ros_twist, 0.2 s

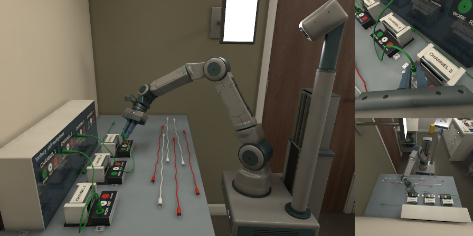R 623 -86 94, 38 55 -74, 83 -56 1, 11. Base. Camera 344 945 530, 4 -95 -32, -100 -5 2

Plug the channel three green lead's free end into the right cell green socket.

twist: {linear: {x: 0.013, y: 0.023, z: -0.074}, angular: {x: 0.10, y: -0.06, z: -0.06}}
gripper: {position: 0.000}
cmd_vel: {linear: {x: 0.000, y: 0.000}, angular: {z: 0.00}}
